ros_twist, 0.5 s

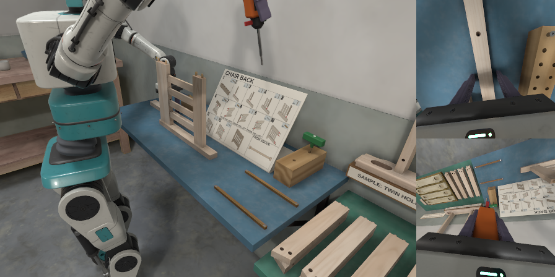R 463 -337 519, 41 -13 -90, 13 99 -8, 42. L 400 322 15, 0 0 -100, 96 27 0, 64. Base. Camera 101 -909 563, 33 81 -49, 93 -38 1

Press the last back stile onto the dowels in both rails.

right_twist: {linear: {x: 0.000, y: 0.000, z: 0.000}, angular: {x: 0.00, y: 0.00, z: 0.00}}
right_gripper: {position: 0.032}
left_twist: {linear: {x: -0.002, y: 0.000, z: 0.000}, angular: {x: 0.00, y: 0.00, z: 0.00}}
left_gripper: {position: 0.001}
cmd_vel: {linear: {x: 0.000, y: 0.000}, angular: {z: 0.000}}
